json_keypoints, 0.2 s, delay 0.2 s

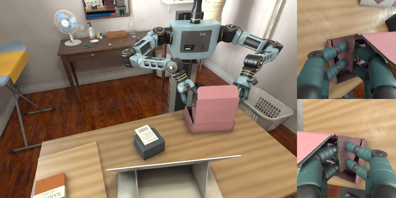R 547 -105 958, 43 43 -79, 16 -90 -40, 0, tips 19 -9 129, 19 4 126, -19 5 127, -19 -8 128. L 545 112 959, 43 -42 -80, -15 -91 40, 0, tips 19 7 131, 19 -6 129, -19 -6 130, -19 7 131. Base. Camera 1245 -376 1520, -80 4 -60, 6 100 -2
{"right": {"points": [494.8, -156.1, 1052.9, 545.1, -95.5, 961.8, 548.2, -113.6, 953.7], "thumb": [18.7, -8.9, 128.6], "index": [18.6, 4.3, 126.2], "middle": [-18.6, 5.3, 127.0], "ring": [-18.6, -8.3, 128.4]}, "left": {"points": [493.1, 162.4, 1054.6, 543.7, 102.8, 963.0, 546.7, 120.9, 955.1], "thumb": [18.6, 7.3, 131.2], "index": [18.6, -5.6, 129.3], "middle": [-18.6, -5.8, 129.7], "ring": [-18.6, 7.4, 130.9]}, "base": [0.0, 0.0, 0.000]}

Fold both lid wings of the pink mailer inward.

{"right": {"points": [432.1, -155.5, 1004.4, 510.6, -94.3, 936.7, 516.3, -112.2, 930.0], "thumb": [18.8, 5.8, 121.0], "index": [18.6, -13.1, 115.9], "middle": [-18.6, -15.6, 115.1], "ring": [-18.6, 15.1, 113.2]}, "left": {"points": [431.1, 162.4, 1006.7, 509.9, 101.7, 938.8, 515.5, 119.7, 932.1], "thumb": [18.7, -14.8, 118.3], "index": [18.6, 21.2, 112.4], "middle": [-18.6, 22.6, 111.2], "ring": [-18.6, -22.9, 109.8]}}
